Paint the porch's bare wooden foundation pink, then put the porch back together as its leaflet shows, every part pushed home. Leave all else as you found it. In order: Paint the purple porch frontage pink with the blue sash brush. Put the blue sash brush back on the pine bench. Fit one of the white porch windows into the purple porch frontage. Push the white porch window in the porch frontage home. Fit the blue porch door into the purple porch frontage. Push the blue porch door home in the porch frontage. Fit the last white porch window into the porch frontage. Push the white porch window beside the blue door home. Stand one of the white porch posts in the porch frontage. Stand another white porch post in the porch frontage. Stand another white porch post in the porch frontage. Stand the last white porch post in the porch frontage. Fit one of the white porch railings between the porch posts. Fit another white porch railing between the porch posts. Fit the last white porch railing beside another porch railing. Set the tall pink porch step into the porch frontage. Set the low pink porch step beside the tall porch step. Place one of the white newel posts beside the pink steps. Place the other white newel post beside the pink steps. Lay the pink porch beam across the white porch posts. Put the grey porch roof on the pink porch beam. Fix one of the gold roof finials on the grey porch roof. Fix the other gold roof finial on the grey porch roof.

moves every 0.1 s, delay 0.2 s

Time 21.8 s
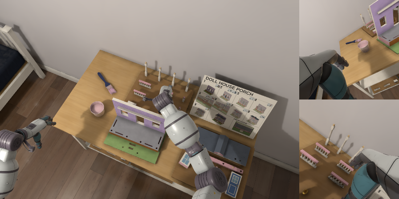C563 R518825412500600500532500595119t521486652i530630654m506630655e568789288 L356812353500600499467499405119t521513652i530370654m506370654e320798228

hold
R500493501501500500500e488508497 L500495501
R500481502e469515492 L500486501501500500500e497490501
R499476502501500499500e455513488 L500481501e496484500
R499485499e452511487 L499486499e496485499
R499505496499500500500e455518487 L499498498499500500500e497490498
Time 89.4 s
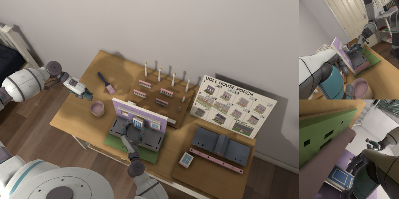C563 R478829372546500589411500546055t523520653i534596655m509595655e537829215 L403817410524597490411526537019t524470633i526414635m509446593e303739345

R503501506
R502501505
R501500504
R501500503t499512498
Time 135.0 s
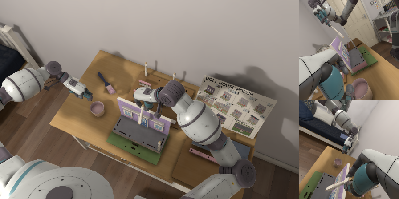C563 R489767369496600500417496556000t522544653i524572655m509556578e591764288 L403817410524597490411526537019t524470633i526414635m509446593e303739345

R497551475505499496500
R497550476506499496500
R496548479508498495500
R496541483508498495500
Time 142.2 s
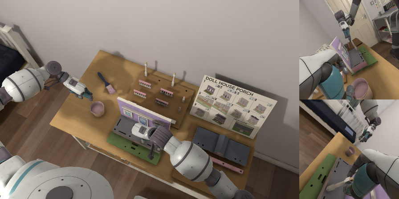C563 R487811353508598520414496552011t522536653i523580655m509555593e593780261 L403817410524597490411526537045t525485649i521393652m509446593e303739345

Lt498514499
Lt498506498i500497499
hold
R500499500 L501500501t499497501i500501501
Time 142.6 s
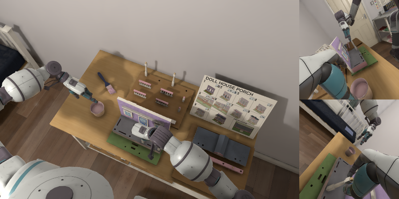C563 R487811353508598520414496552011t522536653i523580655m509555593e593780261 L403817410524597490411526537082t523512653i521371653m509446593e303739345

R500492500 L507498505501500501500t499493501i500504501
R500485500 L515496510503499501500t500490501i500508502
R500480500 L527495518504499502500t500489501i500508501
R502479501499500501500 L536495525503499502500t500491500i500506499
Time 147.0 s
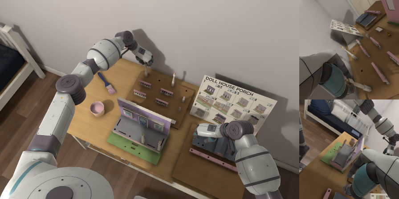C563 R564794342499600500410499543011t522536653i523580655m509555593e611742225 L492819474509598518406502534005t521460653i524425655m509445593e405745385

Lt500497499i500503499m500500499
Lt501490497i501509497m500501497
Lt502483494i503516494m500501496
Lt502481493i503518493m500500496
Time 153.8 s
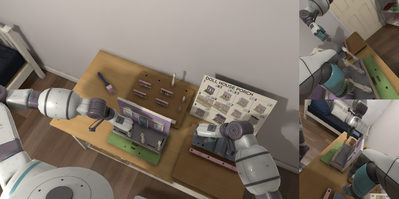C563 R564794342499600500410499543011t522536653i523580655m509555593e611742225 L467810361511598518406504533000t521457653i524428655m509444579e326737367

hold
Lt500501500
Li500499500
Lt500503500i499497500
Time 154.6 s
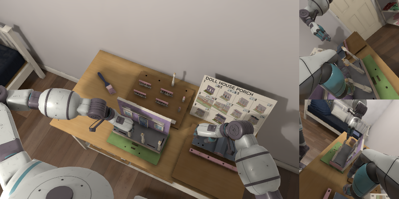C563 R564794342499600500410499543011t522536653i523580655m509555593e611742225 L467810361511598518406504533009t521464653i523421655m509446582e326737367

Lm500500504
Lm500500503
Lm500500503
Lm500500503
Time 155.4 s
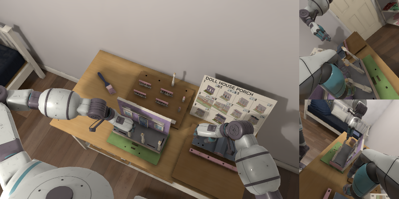C563 R564794342499600500410499543011t522536653i523580655m509555593e611742225 L467810361511598518406504533010t522464653i523420655m509447592e326737367

L501478501
L505474507
L509470515499500500500
L515466524e513482511
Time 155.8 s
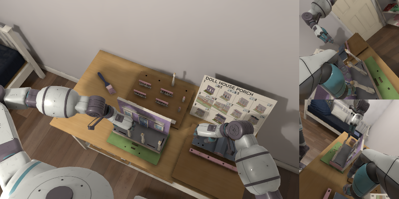C563 R564794342499600500410499543011t522536653i523580655m509555593e611742225 L467801361511598518406504533010t522464653i523420655m509446592e326733367

L520465531t500502500i500498500e519482514
L524468537t500505500i500496500e523486515
L526475541e525490515
L527485544500500499500e528495516
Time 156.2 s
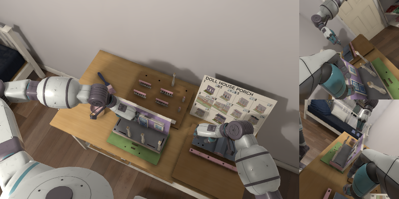C563 R564794342499600500410500543011t522536653i523580655m509555593e611742225 L475786372511598517406505533012t522465653i523419655m509446592e333726373

L528494545e531500516
L529504545e534505516
L531507545e536506514
L531514543502500500500e538509513
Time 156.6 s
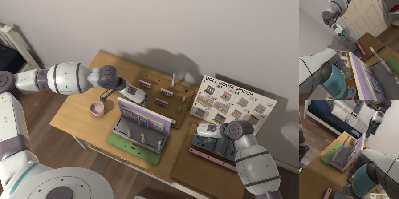C563 R564795342499600500410500543011t522536653i523580655m509555593e611742225 L486781391512598516406506534017t522468653i523416655m509446592e347725380

L531517542e538510512
L530519541501500501500
L531519541
L532519541
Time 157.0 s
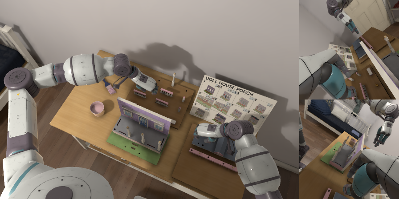C563 R564795342500600500410500543011t522536653i523580655m509555593e611742225 L502788412511598516406505534017t522468653i523416655m509446592e364730385

L532520541502499500500e545511506
L533519540e548509505
L533517540502500501500e551509502
L534517540502500501500e555511500
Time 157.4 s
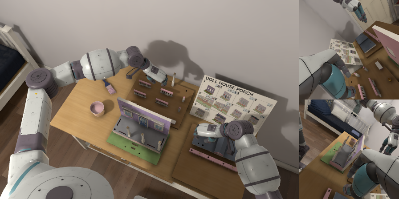C563 R564794342500600500410500543011t522536653i523580655m509555593e611742225 L516796429510598516406504534017t522468653i523416655m509446592e384735388

L534515540e559509497
L533515538e562507493
L530513535503500501500
L523511526
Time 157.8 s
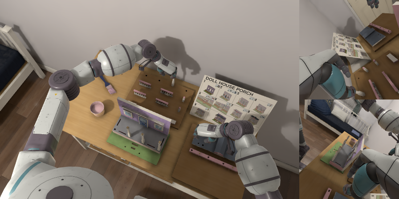C563 R564794342500600500410500543011t522536653i523580655m509555593e611742225 L528802444510598516406504534017t522468653i523416655m509446592e410739386

L516508517
L507503509
L501501503
hold
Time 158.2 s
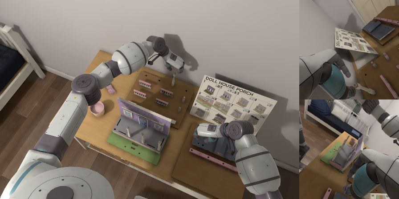C563 R564794342499600500410499543011t522536653i523580655m509555593e611742225 L538806454509598517406503535017t522468653i523416655m509446592e428740382

hold
hold
hold
L500508500
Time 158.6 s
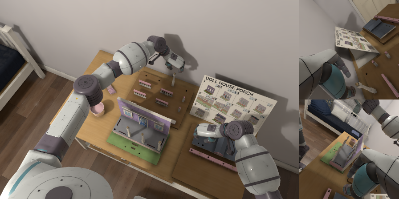C563 R564794342499600500410500543011t522536653i523580655m509555593e611742225 L537806454509598519406502534017t522468653i523416655m509446592e427740382

L500517500t500498500i500502500
L500524500t500499500i500501500
L500525500t500494499i500505499
L500521500t500499500i500502500
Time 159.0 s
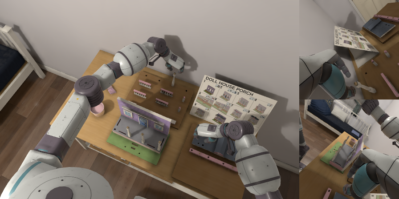C563 R564794342499600500410499543011t522536653i523580655m509555593e611742225 L537812454509598518406502534015t522467653i523417655m509446592e429744381

L500516500
L500508500t500494499i501506499m500500499
Lt499500500i500501500m500500501
Lt500499500i500501500
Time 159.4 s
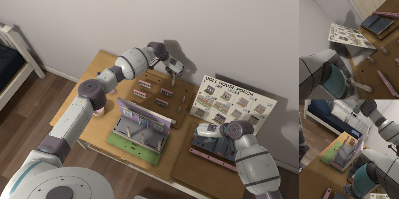C563 R564794342499600500410499543011t522536653i523580655m509555593e611742225 L537819454509598518406502534012t522466653i523420655m509446592e431747379

Lt500495499i500505499m500500498
Lt500499500i500502500m499500500
Lt500498501i500503501
Lt500499501
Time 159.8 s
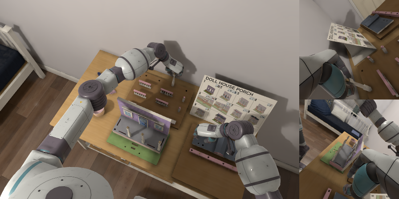C563 R564794342499600500410499543011t522536653i523580655m509555593e611742225 L537819454509598519406502534004t522460652i524425654m509446592e431747379

Lt500497500i501504500
Lt500495500i501506500
Li501506500
Lt500496499i500505498m500500499
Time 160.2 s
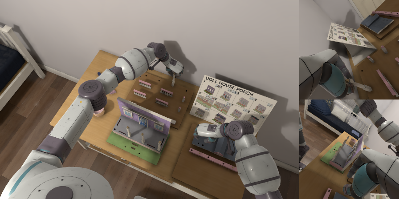C563 R564794342499600500410499543011t522536653i523580655m509555593e611742225 L537819454509598519406502534002t522459653i524427655m508446593e431747379

Lt501489496i502511495m501500496
Lt502482494i503517493
Lt502482494m500500496
L500496500t502482494i503518493m500500496
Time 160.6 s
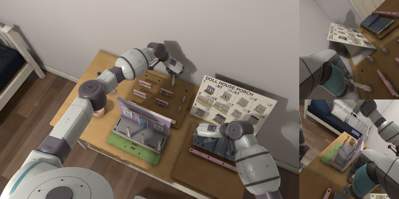C563 R564794342499600500410499543011t522536653i523580655m509555593e611742225 L537819454509598519406502534000t521458653i524429655m509446589e431747379

L500492500m500500496
L500490500m500500496e497491503
L499490500e497491503
L499489500m500500496e497493503
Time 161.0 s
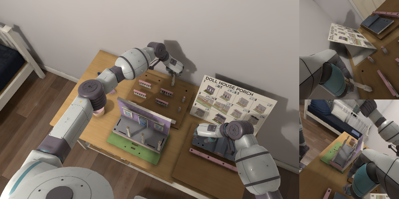C563 R564794342499600500410499543011t522536653i523580655m509555593e611742225 L538817454509598519406502534000t521457653i524429655m509446585e430745380

L500489499e497495503
L500492500m500500497e498497502
Lm500499498e500499501
hold
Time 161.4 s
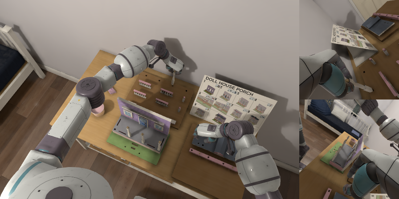C563 R564794342499600500410499543011t522536653i523580655m509555593e611742225 L537812454509598519406502534000t521457653i524429655m509445581e429743381

hold
L495496499501503500500
L486492499503506500500
L472487498505509499500
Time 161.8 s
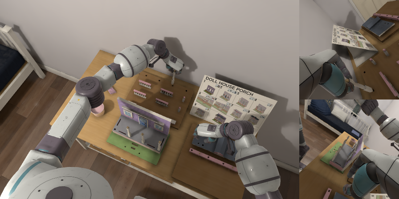C563 R564794342499600500410499543011t522536653i523580655m509555593e611742225 L537811454509598519407502536000t521457653i524429655m509444579e428743381

L459485496506512499500
L451484494506514499500e441495511
L449484492506515499500e441494508
L449485490505515500500e443495504
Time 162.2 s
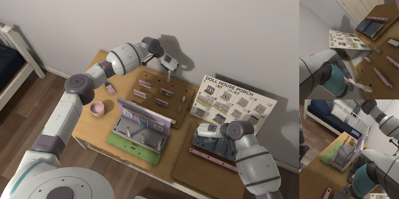C563 R564794342499600500410499543011t522536653i523580655m509555593e611742225 L524806453513596526412499548000t521457653i524429655m509444579e406741386

L449487487505515501500e446496501
L450487485505515501500e448496498
L449487484505515501500e451495495
L449489482504515502500e453495493
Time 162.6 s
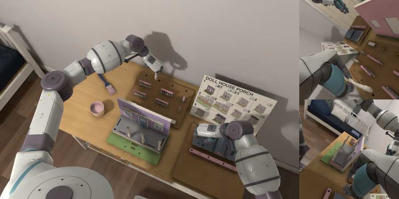C563 R564794342499600500410499543011t522536653i523580655m509555593e611742225 L503800449520593532425493566000t521457653i524429655m509444579e382739387

L450490480504515502500t504483495m500500499e455494492
L452492477503516503500e457494491
L453491475503516503500e459493489
L454493473503516504500e461493488
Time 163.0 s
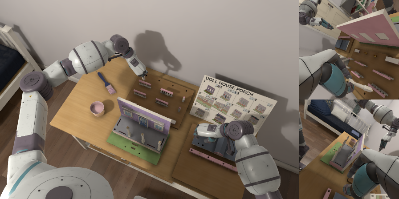C563 R564794342499600500410499543011t522536653i523580655m509555593e611742225 L481795441525590534441486580000t522457653i524429655m509444579e361737383

L455494471502515504500e463493487
L457496468501515505500e466494487
L459496467501516505500e468494486
L462498464500516505500e472494486
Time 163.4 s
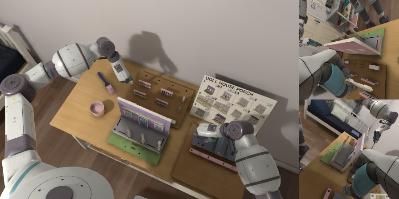C563 R564794342499600500410499543011t522536653i523580655m509555593e611742225 L460791427529590533464479591000t522457653i524429655m509444578e344734377

L465500461498516506500e475494487
L469502458497517506500e480496489
L474504456496517507500e484498491
L480506454495516507500e490500494
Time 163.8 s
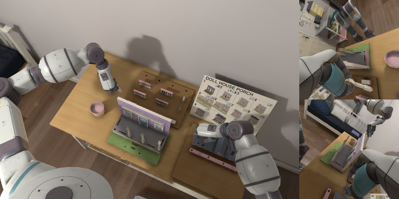C563 R564794342499600500410499543011t522536653i523580655m509555593e611742225 L446791413530592527485477596000t522457653i524429655m509444578e332732371

L487509452493516507500e496502497
L495513451491515506500e504506502
L503515453489515506500e513509507
L511520457488513506500e521513511
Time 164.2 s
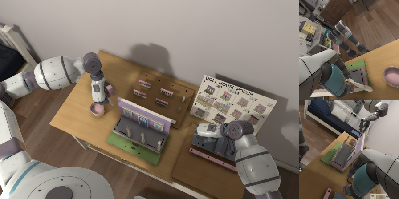C563 R564794342499600500410499543011t522536653i523580655m509555593e611742225 L438794389526596512512484598000t522457653i524429655m509444578e329732369

L516520465488511505500e526514513
L514518477490508503500
L510513488493506502500
L504506495
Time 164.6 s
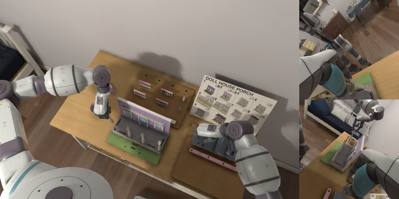C563 R564795342499600500410500543011t522536653i523580655m509555593e611742225 L443802374520598493529501596000t522457653i524429655m509444578e338738374

L501502498
hold
hold
L500503501501501499500
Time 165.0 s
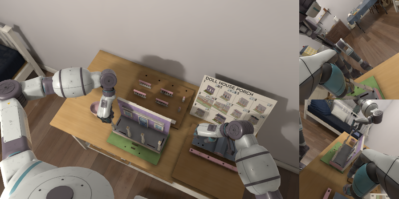C563 R564794342499600500410499543011t522536653i523580655m509555593e611742225 L444804372519598490531504595000t522457653i524429655m509444578e340739375

L500505501
L500505500501501499500
L500503500
L500503500
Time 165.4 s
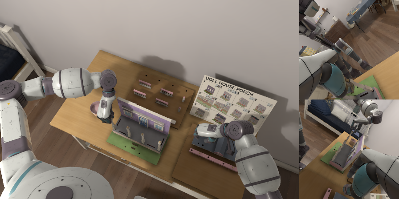C563 R564794342499600500410499543011t522536653i523580655m509555593e611742225 L444806372520597490533502594000t522457653i524429655m509444578e340740375

L500504500
L500504500
L500503500
hold
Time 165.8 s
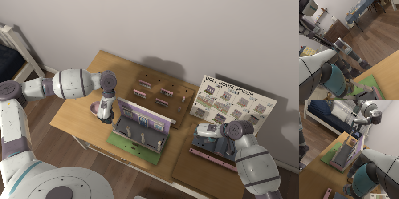C563 R564794342499600500410499543011t522536653i523580655m509555593e611742225 L444807372520597491533502594000t522457653i524429655m509444578e340741374

hold
hold
L500502500
L500504500
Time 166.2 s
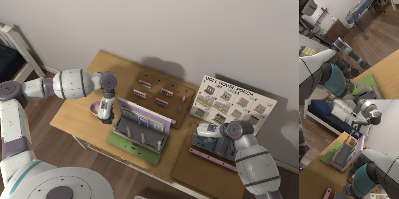C563 R564794342499600500410499543011t522536653i523580655m509555593e611742225 L444807372520597491533502594000t522457653i524429655m509444578e340741374

L500505500
L500505500
L500504500
L500503500t502486496i502513496
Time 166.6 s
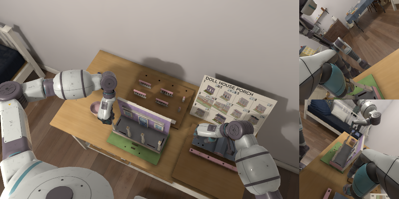C563 R564794342499600500410499543011t522536653i523580655m509555593e611742225 L444809372520597491533502594000t522457653i524429655m509444578e340742374

Lt501495499i501504499
Lt500501500i500499500
hold
Lt501501500
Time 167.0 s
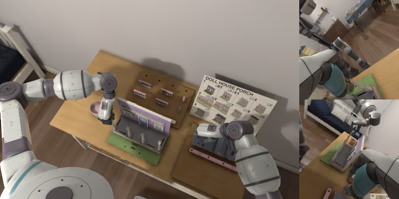C563 R564794342499600500410499543011t522536653i523580655m509555593e611742225 L444810372520597491533502594002t522458653i525428655m509444578e340742374

Li500500499
L500499500t500503500i499497500
Lt500506500i499493500m500501503
Li499493500m500500505
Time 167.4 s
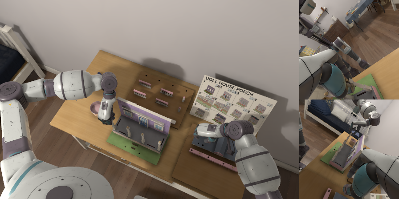C563 R564794342499600500410499543011t522536653i523580655m509555593e611742225 L444810372520597491533502594004t522460653i524426654m509444578e340742374

Lt500502500i500496500m500503507
Lt500499500i500499500m500501508
Lm500499505
Lm500499505
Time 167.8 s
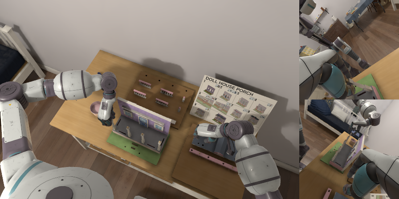C563 R564794342499600500410499543011t522536653i523580655m509555593e611742225 L444810372520597491533502594010t522465653i524420655m509447586e340742374

hold
Lm500500503
L500499500t499500500m500500502
L500495500
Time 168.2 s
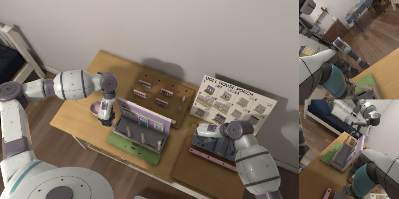C563 R564794342499600500410499543011t522536653i523580655m509555593e611742225 L444810372520597491533502594010t522464653i524420655m509446591e340742374

L500489500
L500485500
L500484500e500491502
R500500500 L500486500e500491502
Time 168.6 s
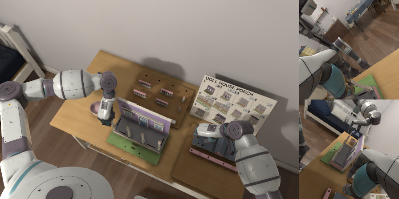C563 R564794342499600500410499543011t522536653i523580655m509555593e611742225 L444807372520597491533502594010t521464653i524420655m509446593e340741374

L500489500
L500494500
L500498500
hold
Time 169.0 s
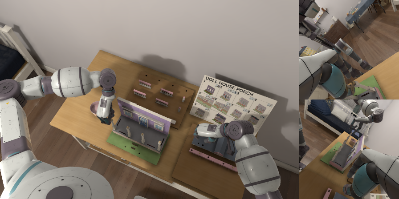C563 R564794342499600500410499543011t522536653i523580655m509555593e611742225 L444801372520597491533502594010t521464653i524420655m509446593e340738375

hold
hold
Lt500505501i500493502m499500505
Lt500520503i501477503m499497523
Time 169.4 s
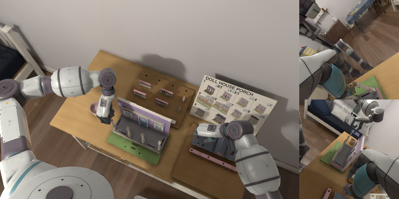C563 R564794342499600500410499543011t522536653i523580655m509555593e611742225 L444801372520597491533502594010t521464653i524420655m509446593e340738375

Lt500537501i504464501m498472550
Lt501539498i506462497m500433553
Lt501528496i507475496m502437533
Lt500516497i506487497m503457509
